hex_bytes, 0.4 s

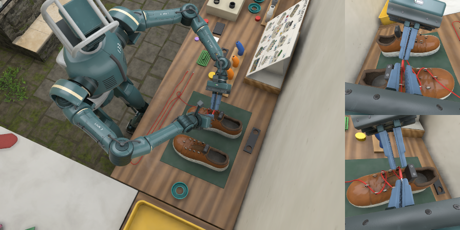R 155 1247 575, 61 65 46, 78 -42 -45, 2. L 176 1238 621, -19 53 -83, -79 42 45, 12. Base. Camera 1392, -2 90 43, 100 2 0

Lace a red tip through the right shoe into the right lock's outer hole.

800800800800800800FFF7FA8028977F87DE814E38800800800
